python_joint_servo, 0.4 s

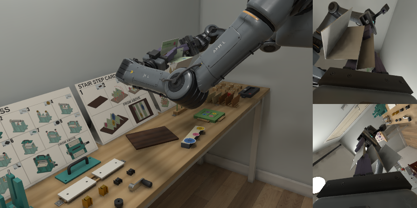R joints 39 34 -38 86 -55 37 -26, 524 -32 1200, -2 100 0, -49 -1 -87, 0. L joints 34 24 -28 72 -66 53 8, 520 42 1211, -6 -93 37, 99 0 17, 39. Torso joints 658. Base. Camera -124 979 1396, 57 -74 -35, -80 -60 -3
right.servo_j([0.684, 0.590, -0.670, 1.499, -0.962, 0.640, -0.460])
right.gripper.move(0.000)
left.servo_j([0.596, 0.411, -0.496, 1.256, -1.158, 0.919, 0.148])
left.gripper.move(0.039)
torso.move(0.658)
base.move(0.000, 0.000, 0.000)

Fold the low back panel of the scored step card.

right.servo_j([0.674, 0.583, -0.656, 1.502, -0.966, 0.634, -0.414])
right.gripper.move(0.001)
left.servo_j([0.603, 0.410, -0.500, 1.246, -1.159, 0.923, 0.146])
left.gripper.move(0.028)
